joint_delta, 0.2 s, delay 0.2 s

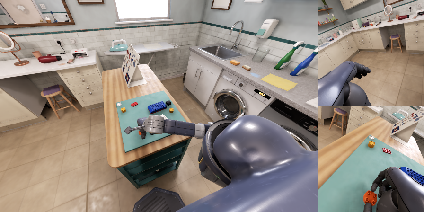R joints 62 47 -98 121 18 -82 70, 433 -135 38, 4 18 -98, 98 -19 0, 17, tips 17 21 107, 18 63 108, 6 44 66, -10 41 59, -21 40 54. L joints -37 -58 133 139 96 -90 27, 233 390 245, 35 -17 -92, -79 -58 -19, 96, tips 15 12 123, 21 -106 124, 4 -106 125, -13 -107 122, -28 -104 102. Torso joints 589. Base. Head -33 45. Camera 99 -43 592, 59 -39 -71, -55 -84 0

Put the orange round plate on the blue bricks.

R603592563412676634343486t499502499i501493497m500500500r500500500l500501499 L501502498500498500499500 B500500500
